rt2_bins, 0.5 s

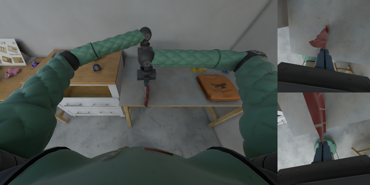R 561 -51 1079, 5 -6 -100, 0 -100 6, 2. L 804 -54 1080, -7 -6 -100, 0 -100 6, 2. Base. Head 0 53. Camera 141 -1 1552, 60 0 -80, 0 -100 0

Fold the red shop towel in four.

0 128 152 103 117 128 128 255 128 152 103 115 127 128 255 128 128 128 128 128
